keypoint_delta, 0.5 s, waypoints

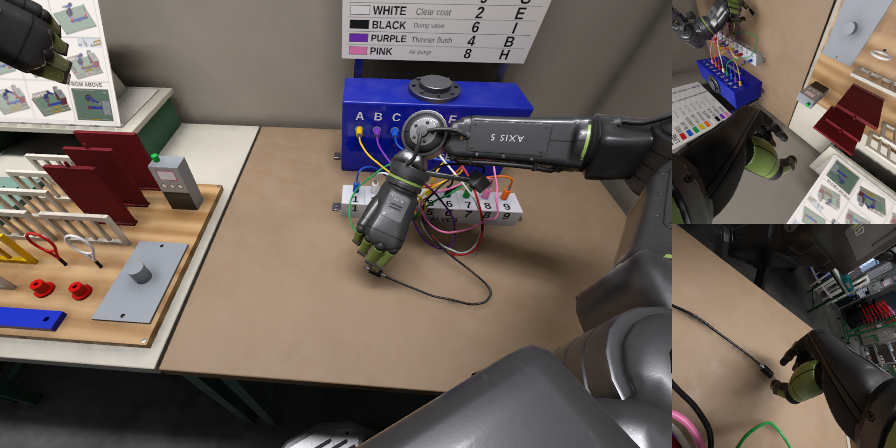R 77 455 317, -18 98 7, -38 0 -93, 15, tips 16 26 125, 15 67 126, 6 44 74, -10 41 66, -22 39 60. L -404 172 437, -37 59 72, -84 -54 2, 14, tips 15 -26 124, 15 -68 126, 6 -43 74, -10 -40 66, -21 -39 60. Base. Head -26 49. Camera 505, 0 75 66, 100 0 0

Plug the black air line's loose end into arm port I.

R562573461395433561389434564t500500500i500500500m500500500r500500500l500500500 L500500500505502500497497500t501501500i500500500m500500500r500500500l500500500 B500500500 E501500
